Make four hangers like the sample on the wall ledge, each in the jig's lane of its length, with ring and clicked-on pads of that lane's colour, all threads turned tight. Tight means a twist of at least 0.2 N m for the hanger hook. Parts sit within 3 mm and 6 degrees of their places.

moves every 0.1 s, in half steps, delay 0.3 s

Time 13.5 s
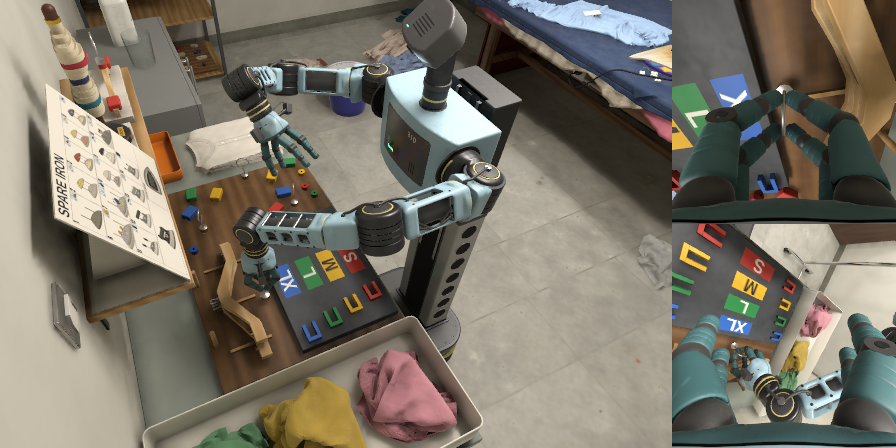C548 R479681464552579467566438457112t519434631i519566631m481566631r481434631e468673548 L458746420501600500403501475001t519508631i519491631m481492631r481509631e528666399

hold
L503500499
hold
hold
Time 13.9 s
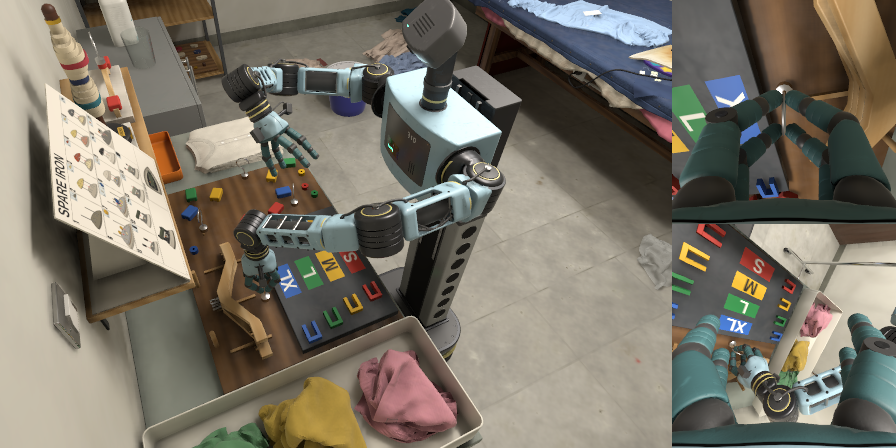C548 R479681464552579467566438457112t519434631i519566631m481566631r481434631e468673548 L459747420500600500403500475001t519508631i519491631m481492631r481509631e528667399

hold
Li500502499m500502499r500498499
Lt500499500i500501500m500501500r500499500
Lt500501500i500499500m500499500r500501500
Lt500504500i500497500m500497500r500503500
Lt500506500i500495500m500494500r500505500
Lt500517500i500484500m500483500r500516500
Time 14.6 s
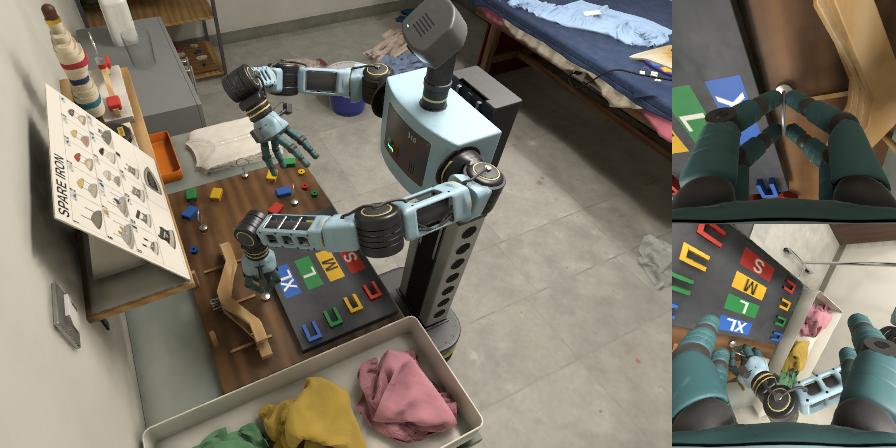C548 R479681464552579467566438457112t519434631i519566631m481566631r481434631e468673548 L459747420500600500403500475002t519508631i519491631m481491631r481509631e528667399

Lt500524500i500476500m500475500r500524500
Lm500479500
hold
hold
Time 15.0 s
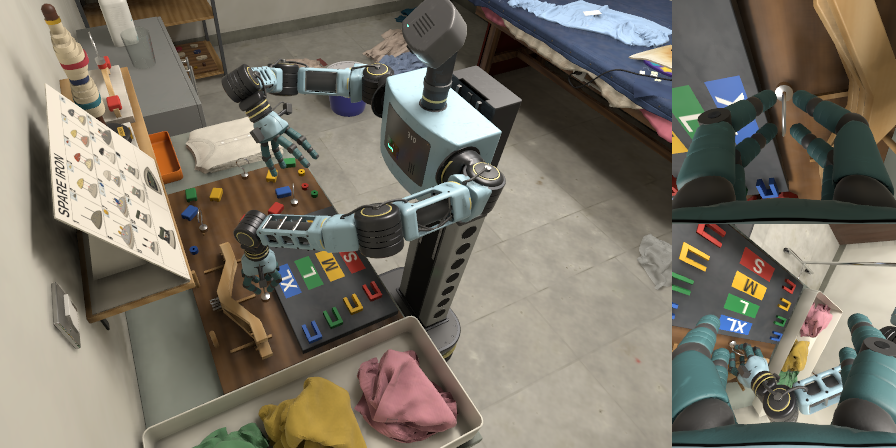C548 R479681464552579467566438457112t519434631i519566631m481566631r481434631e468673548 L459747420500600500403500475021t519519631i519482632m481482632r481518631e528667399

Lt500501500
hold
hold
hold
L503496499
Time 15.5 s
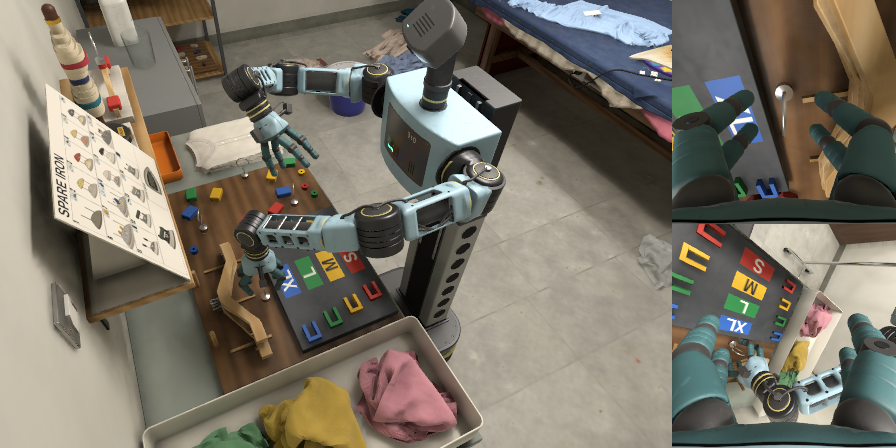C548 R479681464552579467566438457112t519434631i519566631m481566631r481434631e468673548 L459747420500600500403500475055t519535631i519465631m481465631r481535631e528667399

L504480498
L503464492500498500500
L504454464500494500500
L504458429500488500500
L504474393500482500500e519492474
L505492373500478500500
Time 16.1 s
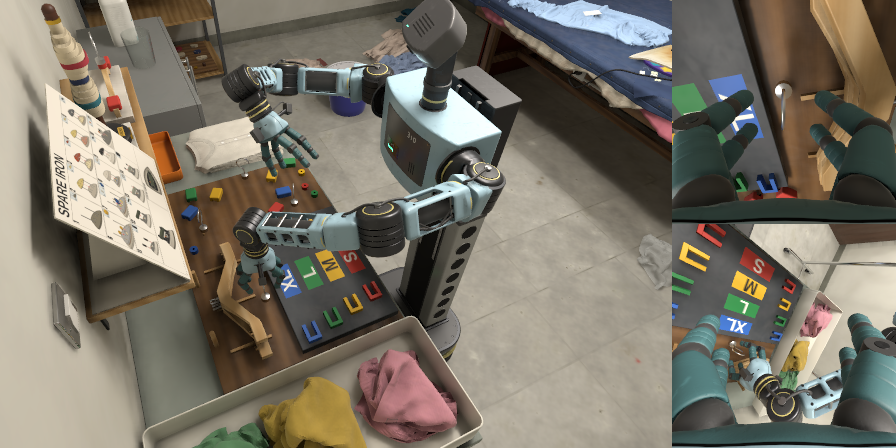C548 R479681464552579467566438457112t519434631i519566631m481566631r481434631e468673548 L459744419500600500403500475055t519535631i519465631m481465631r481535631e529666398

L505502373500480500500
L503508386500482500500
L504518419497486501500
L503526454497492501500
